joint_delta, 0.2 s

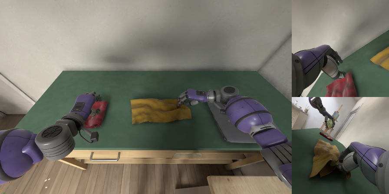R joints 51 39 -27 65 115 -71 -89, 518 -194 163, 13 50 -86, 23 82 52, 0, tips 18 42 123, 23 53 126, 5 48 124, -13 47 122. L joints 46 72 -65 140 -24 -65 92, 439 214 259, 56 0 -83, -83 0 -56, 31, tips 15 -23 125, 21 -70 125, 4 -70 125, -12 -71 121. Torso joints 473. Base. Head 0 49. Camera 144 0 651, 66 0 -75, 0 -100 0

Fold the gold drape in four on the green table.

R502515493534496509528500t501527487i496481491m500494497r500501500 L499499500499500500500501t500500500i500501500m500500500r500500500 B500500500
